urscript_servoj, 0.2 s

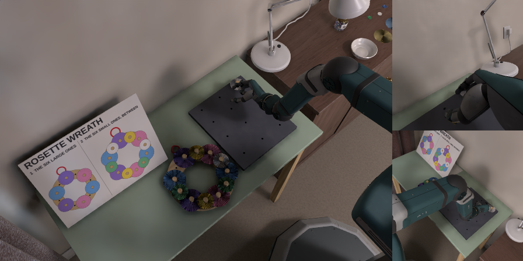R joints -1 91 74 -49 67, 733 46 872, 60 56 -57, 69 -73 0, 27, tips 15 18 124, 16 76 125, 6 43 74. Torso joints 872. Base. Camera 117 671 2132, 40 -28 -87, -59 -81 -1
servoj([-0.0140, 1.5911, 1.2937, -0.8473, 1.1770])
rq_move(184)
set_thumb([0.015, 0.018, 0.124])
set_index([0.016, 0.076, 0.125])
set_middle([0.006, 0.043, 0.074])
set_torso([0.872])
set_base([0.000, 0.000, 0.0000])

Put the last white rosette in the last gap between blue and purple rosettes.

servoj([0.0491, 1.6222, 1.2044, -0.7878, 1.1791])
set_thumb([0.015, 0.017, 0.124])
set_index([0.015, 0.076, 0.125])
set_middle([0.006, 0.044, 0.074])
set_base([0.000, 0.000, 0.0001])
